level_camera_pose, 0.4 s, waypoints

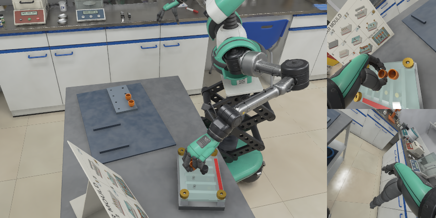R 48 638 1676, 0 100 0, -100 0 2, 96, tips 15 -12 123, 21 106 124, 4 106 125, -13 107 122, -28 104 102. L 127 765 669, -2 100 -1, 87 2 49, 20, tips 15 -29 124, 24 -64 126, 6 -64 125, -10 -40 59, -19 -36 58. Base. Camera 844, 2 61 79, 100 -3 0
R512659669500600500400500502096t500500500i500500500m500500500r500500500l500500500 L532691417498600499587502549020t500500500i500500500m500500500r500500500l500500500 B500500500

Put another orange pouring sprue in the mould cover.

Lt500501500i500499500m500499500r500500499l500500501
